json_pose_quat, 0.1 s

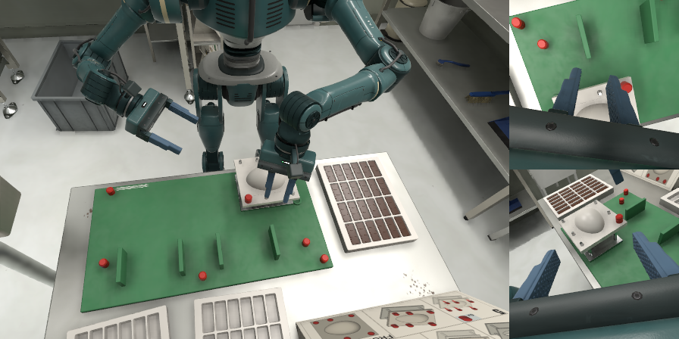R 410 -183 207, 36 85 -39, 92 -39 0, 90. L 573 19 170, 30 -14 -94, -39 -92 1, 32. Base. Camera 887 -112 759, -54 12 -83, 13 99 6
{"right": {"position": [0.410, -0.183, 0.207], "rotation": [0.302, -0.696, -0.460, -0.462], "gripper": 0.090}, "left": {"position": [0.573, 0.019, 0.170], "rotation": [0.037, 0.966, -0.194, 0.164], "gripper": 0.032}, "base": [0.000, 0.000, 0.000]}

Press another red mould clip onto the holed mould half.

{"left": {"position": [0.599, 0.058, 0.149], "rotation": [0.032, 0.970, -0.147, 0.192]}}
